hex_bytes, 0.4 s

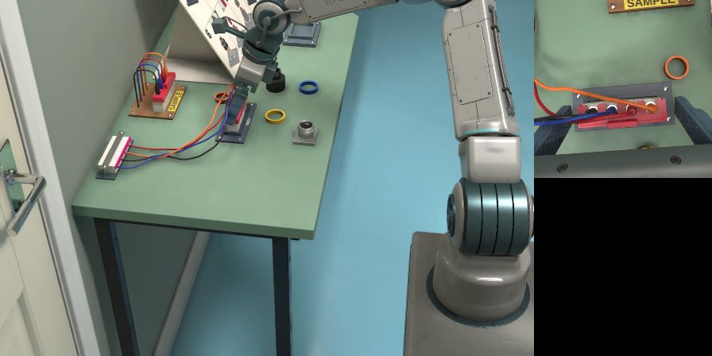R -91 1012 1456, -37 93 7, 18 -1 98, 110. Base. Camera 1066, -2 64 77, 100 3 0

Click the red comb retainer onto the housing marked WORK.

7FD7FA7B3800800800003800800800
